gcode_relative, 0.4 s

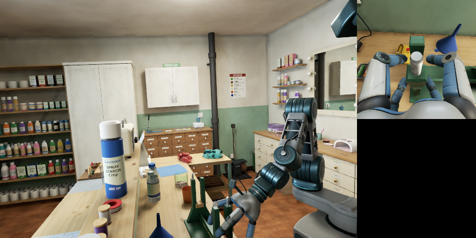R 190 470 118, 12 78 -62, 63 -54 -56, 71, tips 0 -45 158, 45 0 157, 0 45 158, -45 0 157. Base. Camera -346 823 564, 92 -38 -10, -39 -92 -6

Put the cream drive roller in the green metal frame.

G91 G1 X0.3 Y1.2 Z53.4 A-2.6 B0.5 C0.0 S73.8
